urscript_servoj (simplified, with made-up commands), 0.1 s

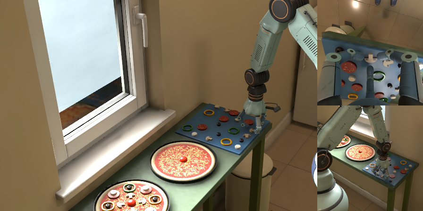R joints 24 37 121 11 16 -98, 354 -174 24, 0 0 -100, 44 90 0, 34, tips 0 -24 133, 22 13 133, -21 13 133. Torso joints 284. Base. Camera -81 1436 1097, 42 -76 -50, -89 -46 -5
servoj([0.4258, 0.6391, 2.1085, 0.1835, 0.2820, -1.7103])
rq_move(194)
set_thumb([0.000, -0.024, 0.133])
set_index([0.022, 0.013, 0.133])
set_middle([-0.021, 0.013, 0.133])
set_torso([0.284])
set_base([0.000, 0.000, 0.0000])

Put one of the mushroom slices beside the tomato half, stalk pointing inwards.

servoj([0.4260, 0.6644, 2.1028, 0.1981, 0.2611, -1.7128])
rq_move(207)
set_thumb([0.000, -0.021, 0.133])
set_index([0.018, 0.010, 0.133])
set_middle([-0.018, 0.010, 0.133])
set_base([0.000, 0.000, 0.0001])
